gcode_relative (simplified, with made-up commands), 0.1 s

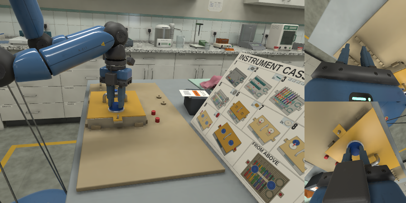R 437 -71 77, 0 0 -100, -87 49 0, 27. L 446 340 69, 0 0 -100, 58 -82 0, 35. Base. Camera 395 -731 355, 23 90 -38, 97 -23 6

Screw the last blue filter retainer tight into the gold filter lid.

T1 G91 G1 X0.0 Y0.0 Z0.0 A0.0 B0.0 C-10.0 S41.6
